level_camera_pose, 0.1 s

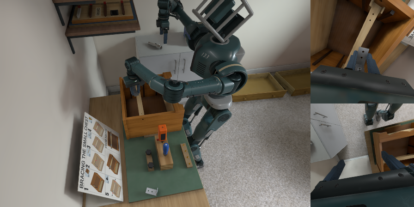R 52 633 1154, 1 100 0, 18 0 -98, 110. L -122 804 813, 1 100 0, -91 0 -41, 28. Base. Camera 1850, 0 75 67, 100 0 0
R513658539501600500518500402110 L470701453501600500409500459028 B500500500

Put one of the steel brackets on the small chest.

L469704467500600500407501462026
